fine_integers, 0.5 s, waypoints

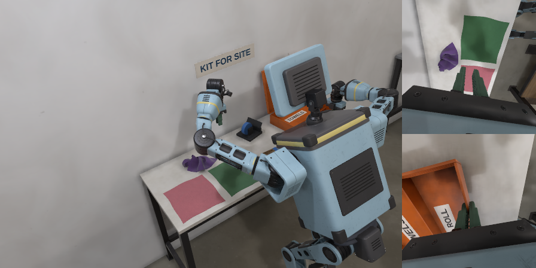R 460 -561 53, -1 1 -100, -99 -11 1, 4. L 531 240 326, -1 1 -100, -99 10 1, 16. Base. Camera -686 904 1213, 75 -34 -56, -49 -86 -13
46036,-56057,5340,-23357,20990,199,407,53062,24005,32616,-21050,23281,240,1638,0,0,0

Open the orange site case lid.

45404,-56040,5340,-23219,21120,256,0,53061,24010,32614,-21050,23280,241,1638,0,0,0
